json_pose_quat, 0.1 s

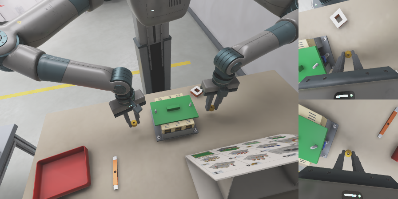R 457 -306 60, -1 0 -100, 11 -99 0, 27. L 519 47 60, -1 0 -100, 22 98 0, 27. Base. Camera 851 -314 676, -61 15 -78, 34 94 -9
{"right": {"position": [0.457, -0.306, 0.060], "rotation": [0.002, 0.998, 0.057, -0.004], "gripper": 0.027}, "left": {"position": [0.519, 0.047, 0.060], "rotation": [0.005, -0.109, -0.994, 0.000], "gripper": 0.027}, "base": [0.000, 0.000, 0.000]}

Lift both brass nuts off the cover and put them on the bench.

{"right": {"position": [0.456, -0.306, 0.023], "rotation": [0.002, 1.000, -0.020, 0.002], "gripper": 0.016}, "left": {"position": [0.518, 0.048, 0.023], "rotation": [-0.001, -0.090, -0.996, -0.001], "gripper": 0.016}}
